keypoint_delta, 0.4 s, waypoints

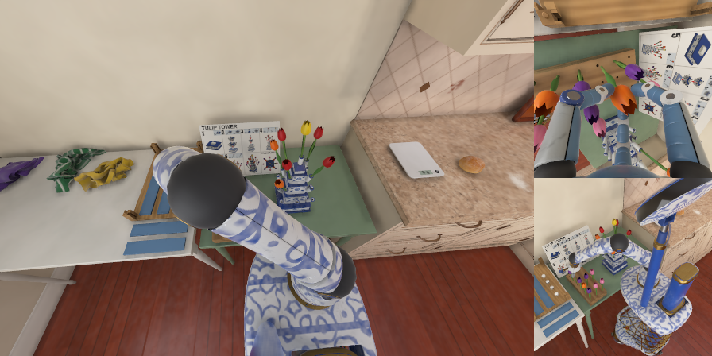R -253 621 417, 0 91 42, 52 -36 78, 29, tips 0 -23 147, 19 10 145, -20 12 146. Base. Camera 866, 0 82 57, 100 0 0

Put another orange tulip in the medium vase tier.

R504496503508495512493505489t500509496i492497497m510491495 B500500500
